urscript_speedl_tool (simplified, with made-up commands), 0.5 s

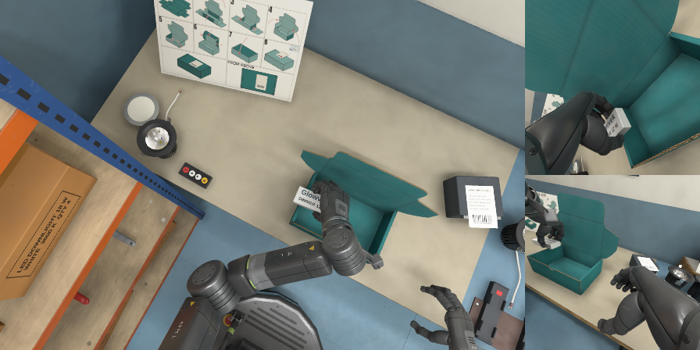R 385 865 -123, -39 87 31, 35 -17 92, 70, tips 15 4 124, 21 89 125, 4 89 125, -13 90 121, -27 90 109. L 157 875 125, -34 93 16, -44 0 -90, 39, tips 16 -21 124, 20 -74 125, 4 -74 125, -13 -70 122, -27 -72 110. Base. Camera 1762, 1 97 22, 100 -1 0

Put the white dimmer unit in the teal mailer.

right: speedl(in_tool([0.000, 0.000, 0.000, 0.00, 0.00, 0.00]), a=5)
right: rq_move(69)
right: set_thumb([0.000, 0.000, 0.000])
right: set_index([0.000, 0.000, 0.000])
right: set_middle([0.000, 0.000, 0.000])
right: set_ring([0.000, 0.000, 0.000])
right: set_little([0.000, 0.000, 0.000])
left: speedl(in_tool([0.187, -0.015, 0.029, 0.00, -0.01, 0.02]), a=5)
left: rq_move(193)
left: set_thumb([0.000, 0.000, 0.000])
left: set_index([0.000, 0.000, 0.000])
left: set_middle([0.000, 0.000, 0.000])
left: set_ring([0.000, 0.000, 0.000])
left: set_little([0.000, 0.000, 0.000])
set_base([0.000, 0.000, 0.000])
